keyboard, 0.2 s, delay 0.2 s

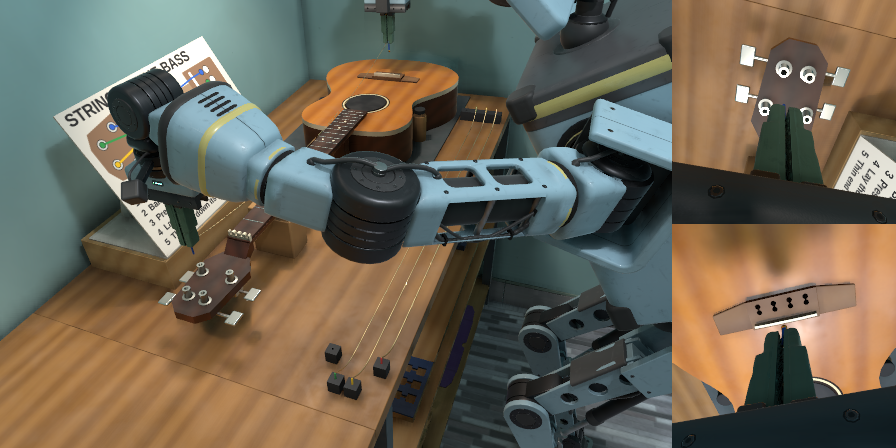R 106 466 1479, 2 100 0, 92 -2 -40, 3. L -252 466 636, 0 100 1, -91 0 41, 2. Base. Camera 676, -4 59 81, 100 8 0

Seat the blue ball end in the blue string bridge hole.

R> a4 f20 w1 x3 L> a3 f19 w2 x2
